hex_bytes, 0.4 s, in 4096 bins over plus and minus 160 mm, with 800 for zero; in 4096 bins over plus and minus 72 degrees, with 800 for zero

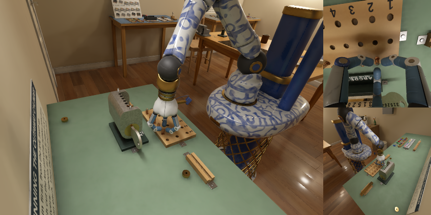R 42 475 529, 1 100 0, -12 1 -99, 18, tips 0 -17 132, 15 9 132, -14 8 132. Base. Camera 514, 4 58 82, 100 -7 0

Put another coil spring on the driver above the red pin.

7FE80787C800800800DE4800800800800800800800800800800800800
